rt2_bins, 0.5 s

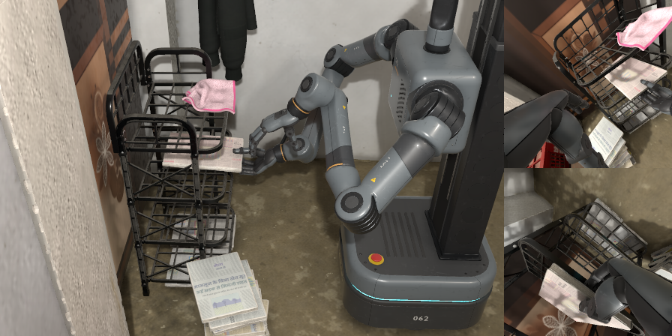R 595 -162 442, 96 -1 28, 28 -2 -96, 9, tips 16 33 123, 25 58 125, 6 59 124, -14 59 120. L 466 56 626, 0 0 -100, -100 0 0, 96, tips 17 13 122, 29 -106 123, 6 -107 125, -18 -107 121. Camera 468 1401 1544, 4 -80 -59, -100 -4 -1

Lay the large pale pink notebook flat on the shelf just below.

0 128 128 114 129 150 128 255 128 128 128 128 128 128 128 128 128 128 128 128 128 128 128 128 128 128 0 128 128 128 128 128 128 128 128 128 128 128 128
